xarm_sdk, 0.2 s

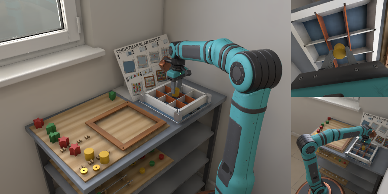R 414 -436 85, 0 0 -100, 41 91 0, 37. Camera 114 743 753, 32 -80 -51, -93 -38 1
arm.set_servo_cartesian([413.5, -436.2, 85.5, -180.0, -0.2, 156.0])
arm.set_gripper_position(284)

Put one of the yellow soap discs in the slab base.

arm.set_servo_cartesian([414.2, -435.7, 57.0, -180.0, -0.2, 155.9])
arm.set_gripper_position(207)
